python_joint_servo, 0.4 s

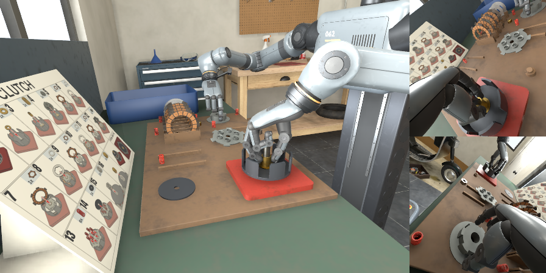R joints 4 69 -5 123 94 -70 -37, 464 -267 36, 0 1 -100, 35 94 0, 50, tips 17 1 124, 28 91 125, 6 44 75, -13 40 67. L joints 33 66 -34 121 69 -61 7, 551 166 68, 1 0 -100, -69 72 0, 14, tips 17 -30 123, 25 -61 125, 6 -61 124, -14 -43 56. Torso joints 579. Base. Camera 849 541 310, -35 -86 -38, -92 40 -6
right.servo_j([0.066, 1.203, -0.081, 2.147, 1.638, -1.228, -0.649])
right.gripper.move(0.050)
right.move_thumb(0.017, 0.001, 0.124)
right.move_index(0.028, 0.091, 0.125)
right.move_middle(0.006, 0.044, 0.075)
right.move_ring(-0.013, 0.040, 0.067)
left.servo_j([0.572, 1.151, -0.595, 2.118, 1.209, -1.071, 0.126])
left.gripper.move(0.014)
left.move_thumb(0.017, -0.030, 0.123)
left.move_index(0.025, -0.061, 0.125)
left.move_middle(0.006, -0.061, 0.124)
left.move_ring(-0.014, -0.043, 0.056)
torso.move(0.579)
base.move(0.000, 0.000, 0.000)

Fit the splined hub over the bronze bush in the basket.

right.servo_j([0.066, 1.203, -0.081, 2.148, 1.636, -1.227, -0.649])
right.gripper.move(0.035)
right.move_thumb(0.017, 0.012, 0.124)
right.move_index(0.026, 0.080, 0.125)
left.servo_j([0.571, 1.151, -0.595, 2.118, 1.209, -1.070, 0.126])
left.gripper.move(0.016)
left.move_thumb(0.017, -0.029, 0.123)
left.move_index(0.025, -0.062, 0.125)
left.move_middle(0.006, -0.062, 0.124)
left.move_ring(-0.013, -0.043, 0.056)
